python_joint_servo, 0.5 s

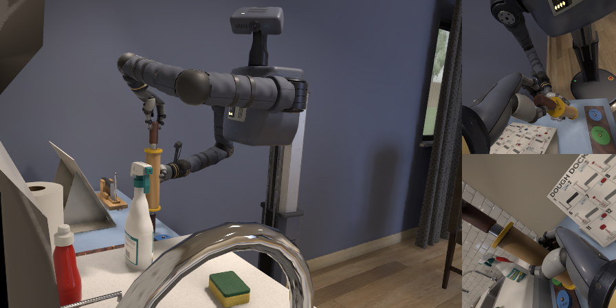R joints -25 29 -20 119 -5 5 111, 399 -86 217, 36 93 -1, 93 -36 0, 42, tips 15 18 124, 21 74 125, 4 75 125, -12 76 121, -28 87 110. L joints 90 7 -80 83 124 -88 -69, 400 -85 394, -1 0 -100, 84 54 0, 21, tips 16 -28 124, 25 -64 125, 6 -64 125, -11 -43 56, -22 -42 51. Torso joints 868. Base. Camera 788 1162 535, -48 -86 -17, -88 48 7
right.servo_j([-0.436, 0.509, -0.353, 2.071, -0.094, 0.095, 1.932])
right.gripper.move(0.042)
right.move_thumb(0.015, 0.018, 0.124)
right.move_index(0.021, 0.074, 0.125)
right.move_middle(0.004, 0.075, 0.125)
right.move_ring(-0.012, 0.076, 0.121)
right.move_little(-0.028, 0.087, 0.110)
left.servo_j([1.576, 0.129, -1.388, 1.443, 2.168, -1.537, -1.211])
left.gripper.move(0.021)
left.move_thumb(0.016, -0.028, 0.124)
left.move_index(0.025, -0.064, 0.125)
left.move_middle(0.006, -0.064, 0.125)
left.move_ring(-0.011, -0.043, 0.056)
left.move_little(-0.022, -0.042, 0.051)
torso.move(0.868)
base.move(0.000, 0.000, 0.000)

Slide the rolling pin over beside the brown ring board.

right.servo_j([-0.438, 0.509, -0.352, 2.073, -0.094, 0.095, 1.932])
right.gripper.move(0.027)
right.move_thumb(0.017, 0.050, 0.114)
right.move_index(0.021, 0.056, 0.121)
right.move_middle(0.004, 0.065, 0.122)
right.move_ring(-0.013, 0.071, 0.121)
right.move_little(-0.027, 0.089, 0.110)
left.servo_j([1.599, 0.123, -1.367, 1.432, 2.184, -1.560, -1.196])
left.gripper.move(0.041)
left.move_thumb(0.016, -0.015, 0.124)
left.move_index(0.025, -0.078, 0.126)
left.move_middle(0.006, -0.078, 0.125)
left.move_ring(-0.011, -0.042, 0.058)
left.move_little(-0.022, -0.042, 0.053)
